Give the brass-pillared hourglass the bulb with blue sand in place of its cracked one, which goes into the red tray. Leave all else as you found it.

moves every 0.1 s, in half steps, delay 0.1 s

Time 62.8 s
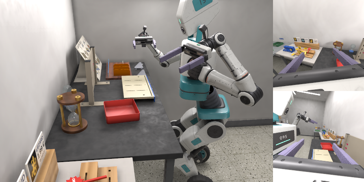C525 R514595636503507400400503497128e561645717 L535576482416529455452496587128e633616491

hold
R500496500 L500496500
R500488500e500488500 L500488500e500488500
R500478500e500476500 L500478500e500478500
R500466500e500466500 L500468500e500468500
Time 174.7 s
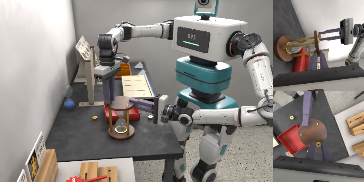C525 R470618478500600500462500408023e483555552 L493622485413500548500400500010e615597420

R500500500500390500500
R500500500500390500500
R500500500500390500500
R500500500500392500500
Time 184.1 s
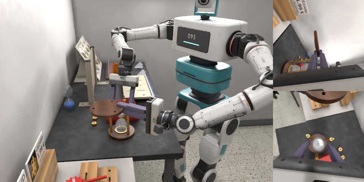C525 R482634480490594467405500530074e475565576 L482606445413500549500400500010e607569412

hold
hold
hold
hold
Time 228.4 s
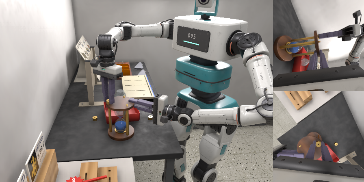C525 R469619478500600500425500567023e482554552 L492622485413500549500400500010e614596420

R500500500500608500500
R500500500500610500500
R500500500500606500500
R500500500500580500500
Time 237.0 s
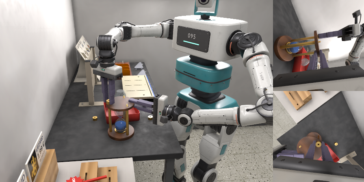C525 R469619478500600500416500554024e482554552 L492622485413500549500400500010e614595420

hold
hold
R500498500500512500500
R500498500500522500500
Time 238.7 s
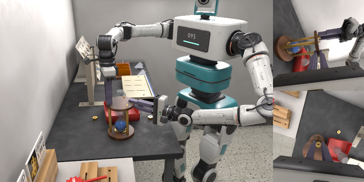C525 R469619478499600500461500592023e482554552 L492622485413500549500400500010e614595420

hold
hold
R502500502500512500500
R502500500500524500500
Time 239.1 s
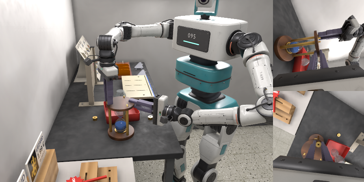C525 R469619478499600500458500591023e482554552 L492622485413500550500400500010e614595420

R500500500500526500500
R500500500500520500500
R500500500500512500500
hold
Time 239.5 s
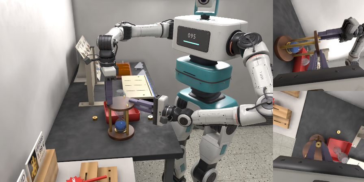C525 R469619479499600500471500596023e482554553 L492622485413500550500400500010e613594420

hold
R500500498500504500512
hold
hold
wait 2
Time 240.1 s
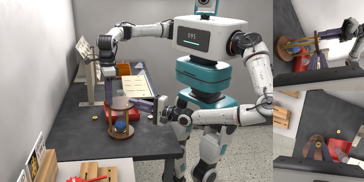C525 R469619478499600500472500596031e482554552 L492622485413500550500400500010e613594420

hold
hold
hold
R500488500
R500476504500498498500
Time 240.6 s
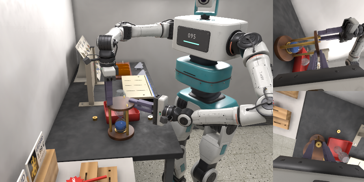C525 R469619478499600500473500596035e482554552 L492622485413500550500400500010e614595420

R491466515500492498500
R480466531500486500505
R463480558500474500500
R450494577500462500500
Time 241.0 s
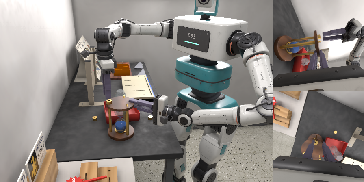C525 R466612483500600500465500594035e481551555 L492622485413500550500400500010e614595420

R445506585500458500500
R446520581502456500500
R452544567502454500500
R461568550500452498500
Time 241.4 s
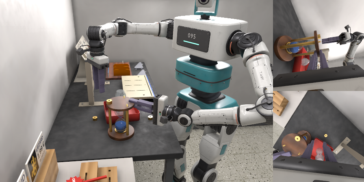C525 R454615501500600500437500578040e476553571 L492622485413500550500400500010e614595420

R470586536500454500500
R475596523500458500500
R481598515500458500500
R481594515500460502500
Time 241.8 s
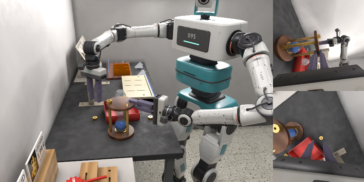C525 R448635508501600500415500552040e475561578 L492622485413500550500400500010e614595420

R487582511500470502500
R490566507500482500500
R496548502500492500500
R498530502
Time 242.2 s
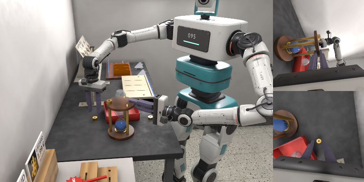C525 R445651510500600501406500534040e476569577 L492622485413500550500400500010e614595420

R500514500
R500504500
hold
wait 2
R500506500
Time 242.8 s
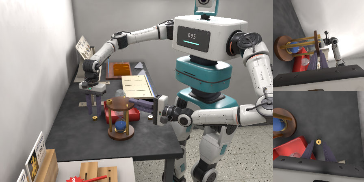C525 R445654510500600500406500534040e476571577 L492622485413500550500400500010e614595420

R500514498
R500522498
R498524498
R500522500
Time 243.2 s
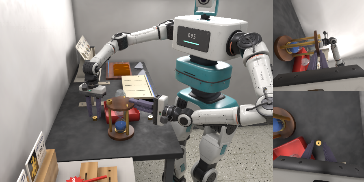C525 R445658510500600500406500534040e476573576 L492622485413500550500400500010e614595420

R502518500
hold
hold
R498500500500500500460
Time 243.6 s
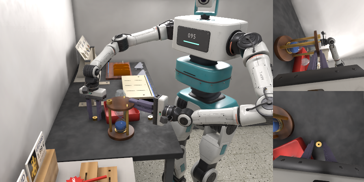C525 R445661510500600501406500534040e477574575 L492622485413500550500400500010e614595420

hold
hold
hold
hold
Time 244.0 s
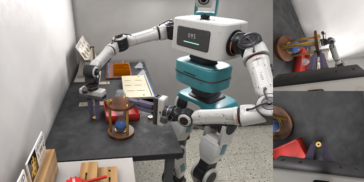C525 R445661510500600501406500534024e477574575 L492622485413500550500400500010e614595420

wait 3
R500486500
R500470500500498500500
R502448498500490500500
R504432498500478500500
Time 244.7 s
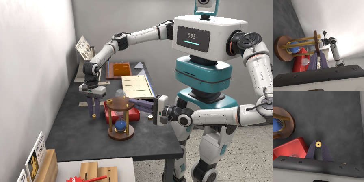C525 R445656510500600500406500533024e476573576 L492622485413500550500400500010e614595420

R508422494500450500500
R512424491500420500500
R513426489500404500500
R513426489502398498500
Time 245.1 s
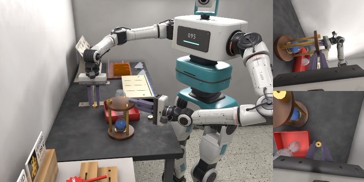C525 R447640509499600500401499488024e475565578 L492622485413500550500400500010e614595420

R515424487502394498500
R515426487500394500500
R517428487500394500500
R519430485500396500500
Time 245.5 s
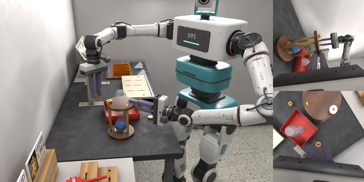C525 R450623506499600500440499420024e475558577 L492622485413500550500400500010e614595420

R533442472502396500500
R546458461502394500500e508472467
R561476447500396500500
R575488436500398500500
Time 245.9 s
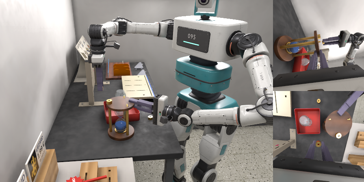C525 R458612499499600500515500401024e476552573 L492622485413500550500400500010e614595420

R582496429500400500500
R582500429500402498500
R582502429500404498500
R580502431498406500500
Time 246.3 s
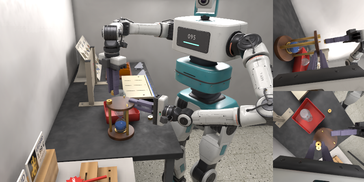C525 R476611484500600500579500438024e479551560 L492622485413500550500400500010e614596420

R567506442498420500500
R550512459500442500500
R527518478500468500500
R508522492
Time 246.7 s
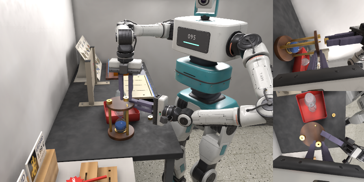C525 R490613472500600500599500487024e485552548 L492622485413500550500400500010e614596420

R500514498
hold
hold
hold
R498504502
